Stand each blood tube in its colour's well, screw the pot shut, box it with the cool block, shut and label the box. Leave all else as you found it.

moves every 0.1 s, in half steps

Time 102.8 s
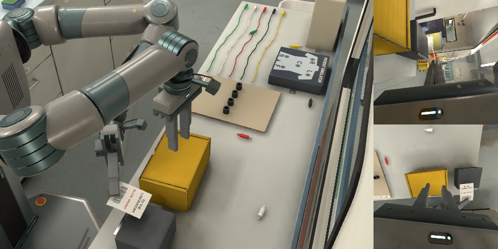C544 R496692432500600500443500418040e432632377 L458710407514514402501401486000e482664542

L513484527500500500500
hold
L498498500
hold
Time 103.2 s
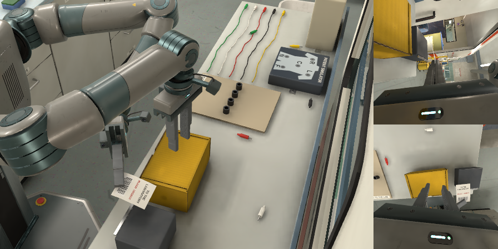C544 R496692432500600500443500418040e432632377 L460709411514514402502401486000e481663547

hold
L512498523
L530498546
L549498574500498500500
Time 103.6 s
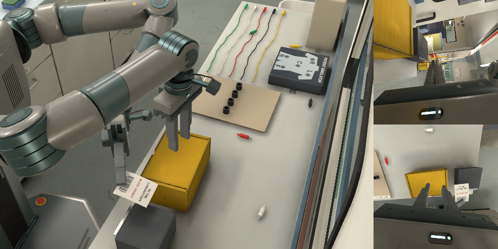C544 R496692432500600500443500418040e432632377 L461709413514514402502401486000e481663551

L560498591
L566498602500496500500
R498500502 L570498605
R502514513 L572498605500496500500
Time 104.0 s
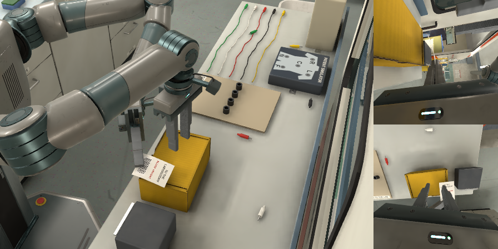C544 R496692432500600500443500418040e432632377 L472708429515514402502401486000e477666571

R507532526 L570500603
R515556541 L562508591500498500500
R521568553 L551516575500498500500
R519566550 L532530547
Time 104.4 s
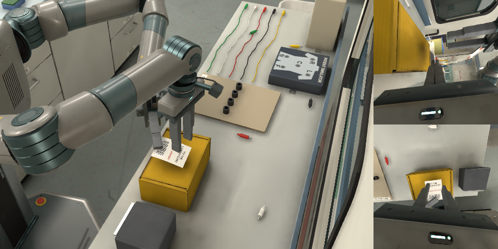C544 R499699438500600500443500418040e435636381 L483710444517514402502401486000e469673591

R515556541 L514538523
R507534526 L503530507
L496516497
L496504497
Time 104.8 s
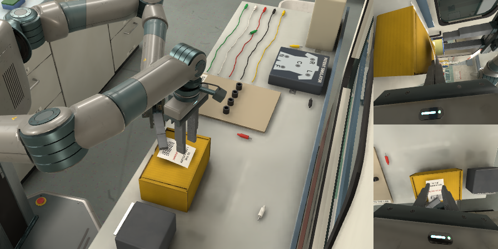C544 R501707444499600500443500418040e439640385 L485715448517514402502401486000e467679594

hold
hold
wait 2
R498498498
L497498495
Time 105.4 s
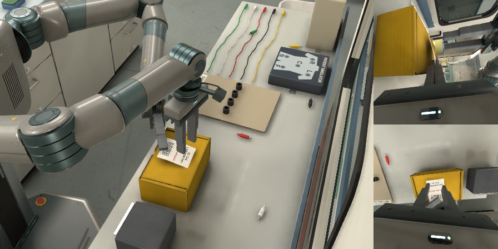C544 R501707444500600500443500418040e439640385 L485715448517514402502401486000e467679594

hold
R496498497
hold
hold
R496520497500500500496
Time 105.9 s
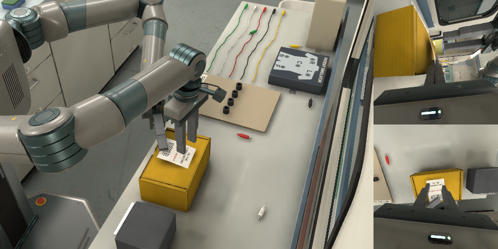C544 R501707444500600500443500418040e439640385 L485715447517514402502401486000e467679594

R496542497
R496558497500500500496
R496560497
R496550497500500500496
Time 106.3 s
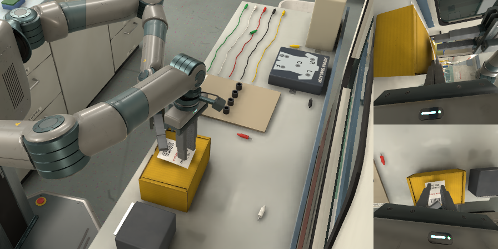C544 R501715444499600500443500418031e440644384 L485715447517514402502401486000e468679593

R498540498e504520499 L496496499
R496524499500500500496
hold
R496512497500500500496
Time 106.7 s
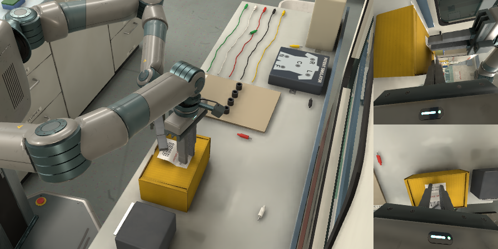C544 R501719444500600500443500418023e440646384 L485715447517514402503401486000e467680593

hold
R497512495500500502496
hold
R497512493498500502496
